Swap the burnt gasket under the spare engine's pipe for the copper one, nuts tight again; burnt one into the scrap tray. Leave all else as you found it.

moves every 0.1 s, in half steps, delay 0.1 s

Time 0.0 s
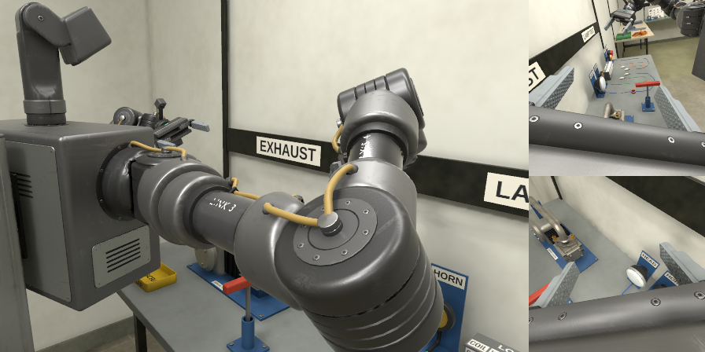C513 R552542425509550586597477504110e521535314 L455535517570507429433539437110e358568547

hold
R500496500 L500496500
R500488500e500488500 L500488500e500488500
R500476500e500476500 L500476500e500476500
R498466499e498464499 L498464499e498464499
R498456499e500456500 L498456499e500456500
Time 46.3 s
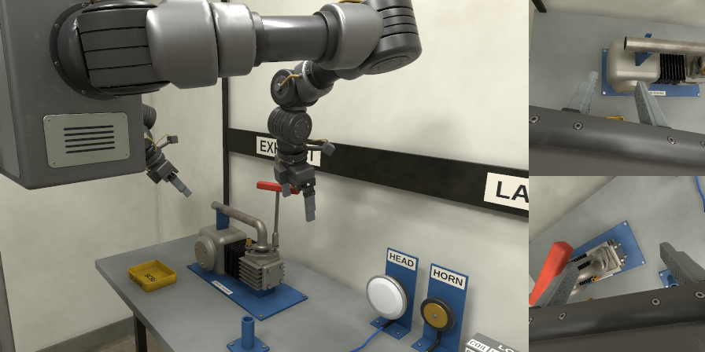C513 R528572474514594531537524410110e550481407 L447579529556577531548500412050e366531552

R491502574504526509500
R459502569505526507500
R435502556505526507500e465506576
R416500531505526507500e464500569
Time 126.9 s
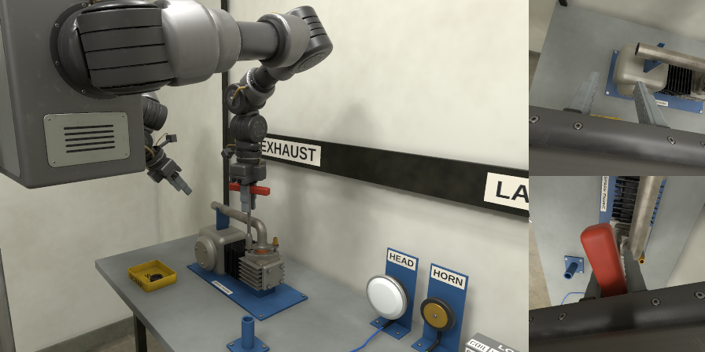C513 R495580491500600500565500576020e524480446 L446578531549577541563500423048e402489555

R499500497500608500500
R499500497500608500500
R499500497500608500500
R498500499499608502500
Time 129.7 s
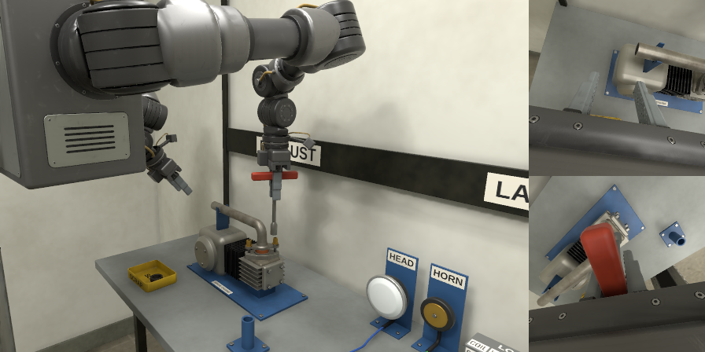C513 R513570487500600500517500401020e535478434 L446578531549577541563500423048e403489555

R501510537500516500500
R499506524500512500500
R499502511
hold
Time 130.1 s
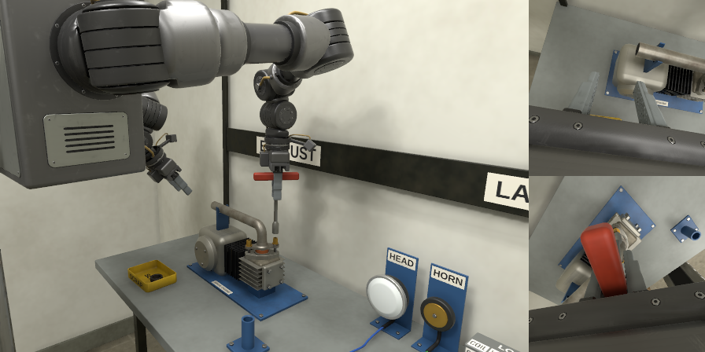C513 R513572492500600500509500400020e531480438 L446578531549577541563500423048e403489555

hold
hold
hold
R499510511491500500500
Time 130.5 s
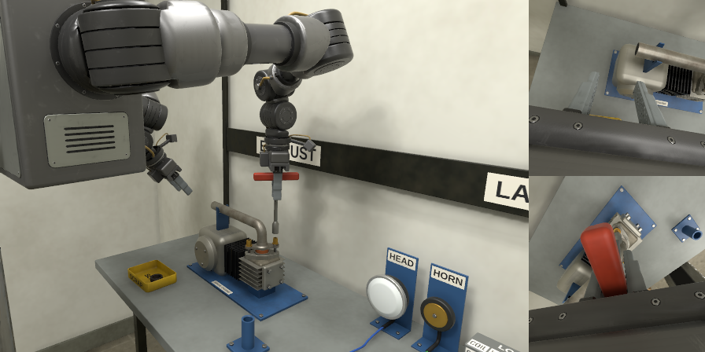C513 R513572492500600500509500400020e531480438 L446578531549577541563500423048e403489555

R499520520483498498500e445504557
R499522520483498498500e447500554
R499514511e470490527
R500506496
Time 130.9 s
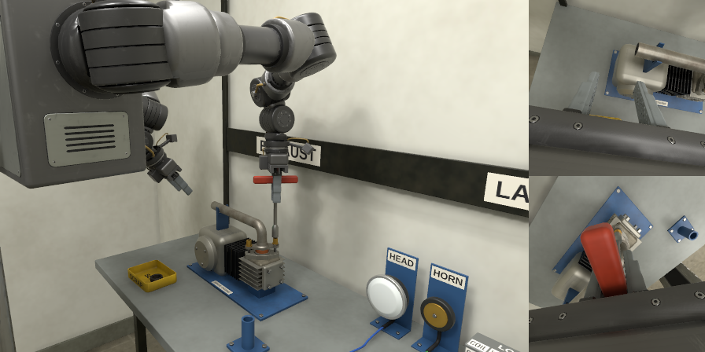C513 R513576495501600491509491401020e523481446 L445578532549577540563500423048e402489555

R500502487503500499500
R503500481506496501500
R501500485510492503500
R502500488511502501500
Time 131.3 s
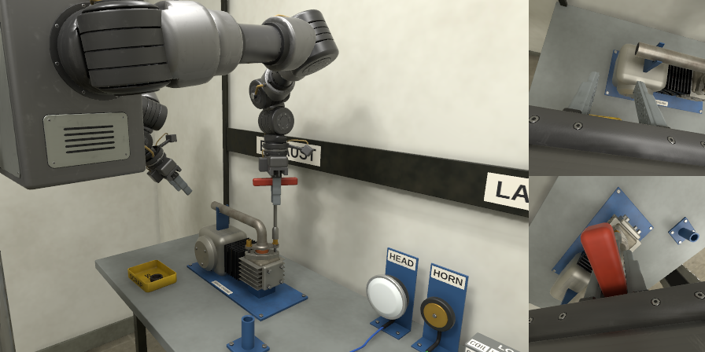C513 R513576493500600496512496401020e527480443 L446578531549577541563500423048e403489555

R500500491509514500500
R500502496506512501500
R498502499502498501500
hold
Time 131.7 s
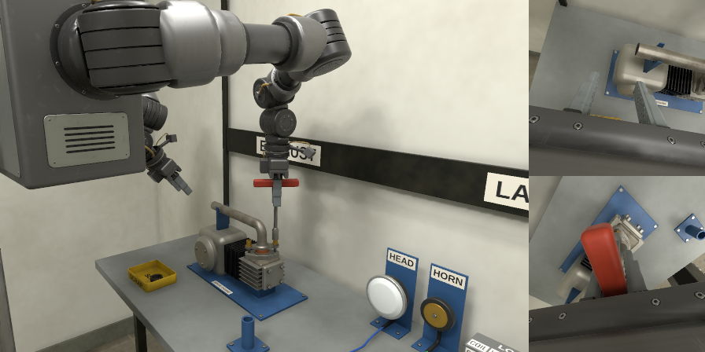C513 R513577492500600500507500400020e530481439 L446578531549577541563500423048e403489555

hold
hold
hold
hold
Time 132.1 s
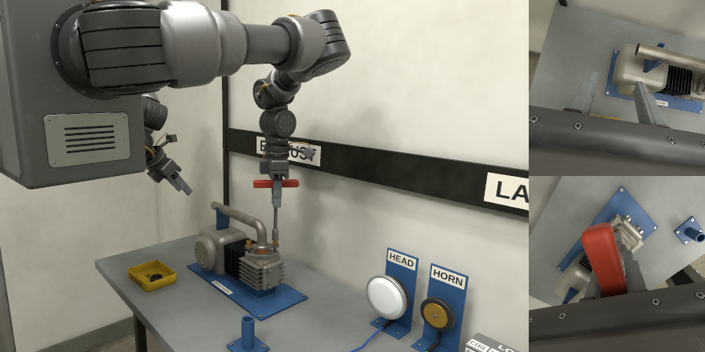C513 R513577492500600500509500400020e530481440 L446578531549577541563500423048e403489555

R500506500
R500512500502508501500
R500510500500546500500
R500504500500588500500
R500500500500616500500
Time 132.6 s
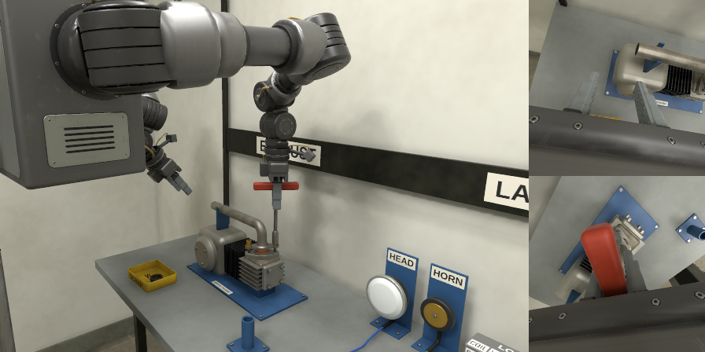C513 R513579492500600500491500400020e531484440 L446578531549577541563500423048e403489555

R500500500502614501540e505506496
R500500500502576501540
R500500500503534499540
R498500499500506500540
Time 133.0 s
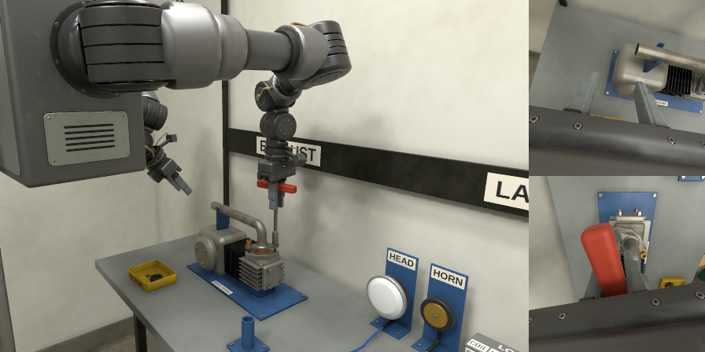C513 R513579492500600500434500425034e531485439 L446578531549577541563500423048e402489555

R500500500500500500540
R500498500500500500540
R500500500500500500540
R499500497500500500535
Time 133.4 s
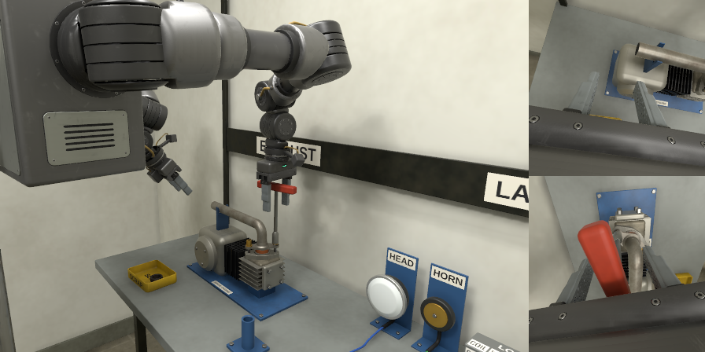C513 R513579492500600500433500425082e531485439 L446578531549577541563500423048e402489555

hold
hold
R500498500501500498500
R495492497509500496500
